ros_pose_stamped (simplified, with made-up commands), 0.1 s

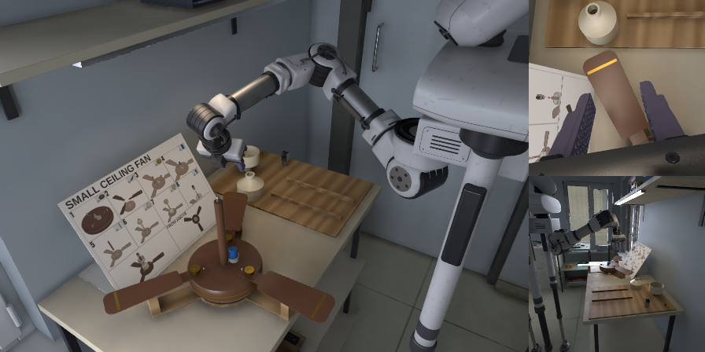R 683 123 1059, 15 -54 -83, -97 -25 -1, 45. Base. Camera 102 836 1624, 46 -69 -55, -84 -54 -2
pose: {position: {x: 0.6835, y: 0.1227, z: 1.0591}, orientation: {x: 0.757, y: -0.585, z: 0.231, w: 0.175}}
gripper: {position: 0.0453}
base: {forward: 0.0000, left: 0.0000, turn_left: 0.000}

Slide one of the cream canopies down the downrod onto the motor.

pose: {position: {x: 0.7083, y: 0.0730, z: 1.0257}, orientation: {x: 0.744, y: -0.572, z: 0.276, w: 0.207}}
